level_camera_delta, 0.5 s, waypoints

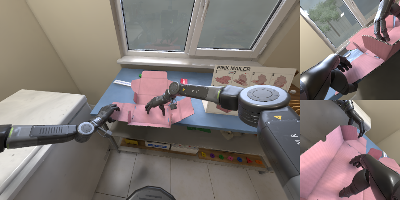R 33 528 431, -1 100 1, -99 -1 15, 87, tips 15 -4 125, 21 97 126, 4 99 124, -13 99 122, -28 99 105. L -220 527 418, 18 83 53, -26 56 -79, 49, tips 15 -14 124, 21 -78 126, 4 -78 125, -13 -79 122, -27 -81 109. Base. Head 6 38. Camera 543, -1 69 72, 100 1 0

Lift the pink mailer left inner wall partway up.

R503514496499500498498t500503500i500501500m500499501r500500500l500500500 L519454497497543502511t499505500i500496500m500496500r500496500l500496500 B500500500 E502500
